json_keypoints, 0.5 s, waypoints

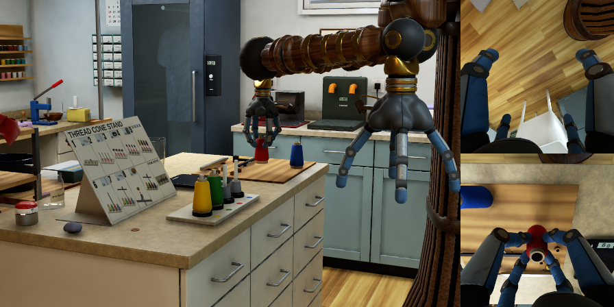R 579 -408 989, 0 0 -100, 84 54 0, 38, tips 0 -29 178, 28 0 178, -1 29 178, -29 0 178. L 149 746 1099, 0 0 -100, 0 -100 0, 195, tips 0 110 179, 110 0 179, 0 -110 179, -110 0 179. Base. Camera 248 2052 1376, 18 -97 -17, -98 -18 0
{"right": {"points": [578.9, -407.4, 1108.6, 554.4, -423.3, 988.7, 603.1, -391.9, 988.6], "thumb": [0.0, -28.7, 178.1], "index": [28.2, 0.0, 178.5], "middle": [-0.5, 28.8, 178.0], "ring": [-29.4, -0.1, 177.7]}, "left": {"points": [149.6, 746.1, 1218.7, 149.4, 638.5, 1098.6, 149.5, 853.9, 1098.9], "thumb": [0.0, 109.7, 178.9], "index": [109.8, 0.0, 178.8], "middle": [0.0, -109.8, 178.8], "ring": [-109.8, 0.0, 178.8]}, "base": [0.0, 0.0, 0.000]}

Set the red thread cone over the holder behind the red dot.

{"right": {"points": [596.8, -234.3, 1156.9, 578.0, -246.4, 1037.0, 614.2, -222.9, 1036.7], "thumb": [0.0, -14.1, 170.5], "index": [4.3, 0.5, 165.7], "middle": [-0.2, 7.3, 166.5], "ring": [-8.1, -0.3, 166.2]}, "left": {"points": [150.2, 746.7, 1218.2, 149.9, 639.1, 1098.1, 150.0, 854.5, 1098.3]}, "base": [-0.1, -0.1, 0.000]}
